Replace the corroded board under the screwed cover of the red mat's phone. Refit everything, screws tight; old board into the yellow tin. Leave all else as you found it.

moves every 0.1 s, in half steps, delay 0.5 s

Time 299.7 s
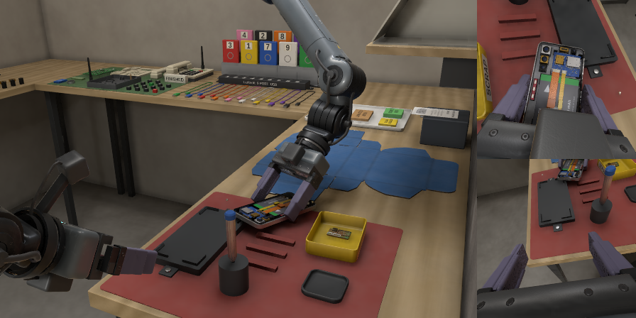C521 R457580376536557574590501456090e373504347 L511600439444566450433499574076e516497512

L499502501501500499490
L499502501501500499490
L499502501501500501490
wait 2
L500496500
L499490501
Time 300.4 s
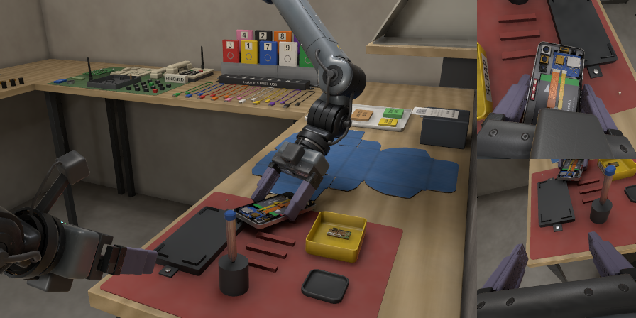C521 R457580376536557574590501456090e373504347 L511600439444566450433499574076e516497512

L500484500
L503482500
L501480499
L501480499
L500488500
hold
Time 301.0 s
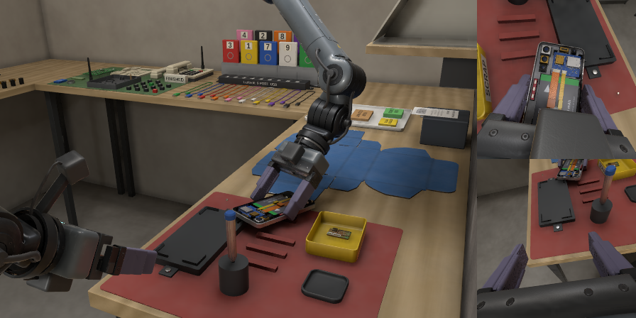C521 R457580376536557574590501456090e373504347 L510599439444566450433498574076e516497512

L500498500
hold
hold
hold
L500502500501500496500
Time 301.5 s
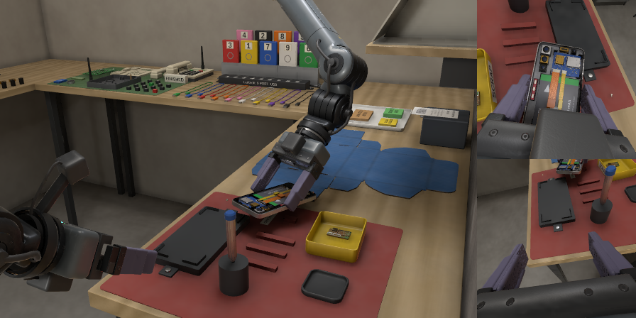C521 R457580376536557574590501456090e373504347 L511595439444566450433498574076e517495516

L500504500501498493500
L499506501506498492500
L499506501510500490500
L497498500511500486500
L494490503514500483500
L492486508518500482500
